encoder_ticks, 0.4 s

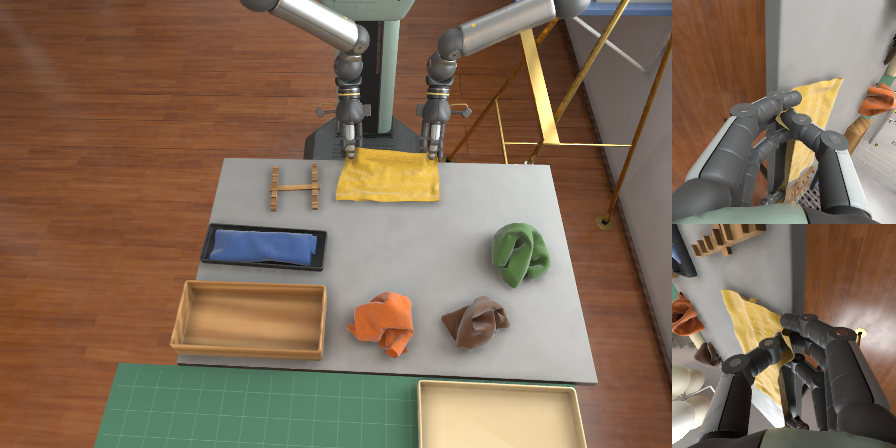R joints 112 5 -125 124 -66 -38 27, 512 -32 804, 65 5 -76, -76 0 -65, 0, tips 0 -2 144, 23 6 144, 0 13 147, -23 -4 143. L joints 102 48 -120 136 -58 -51 -14, 510 192 804, 67 -5 -74, 74 -1 67, 0, tips 0 5 145, 23 8 143, 0 -10 149, -23 7 143. Torso joints 607. Base. Camera 1435 9 1870, -54 -6 -84, -5 100 -4
3317,2106,621,3463,1297,1617,2352,0,0,-2,144,23,6,144,0,13,147,-23,-4,143,3208,2600,677,3596,1388,1472,1887,0,0,5,145,23,8,143,0,-10,149,-23,7,143,607,0,0,2048

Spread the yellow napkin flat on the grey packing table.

3380,2198,670,3478,1352,1740,2243,0,0,11,136,23,6,143,0,0,143,-23,-6,143,3278,2673,727,3596,1389,1659,1826,0,0,-10,136,23,9,142,0,7,142,-23,9,142,607,0,0,2048
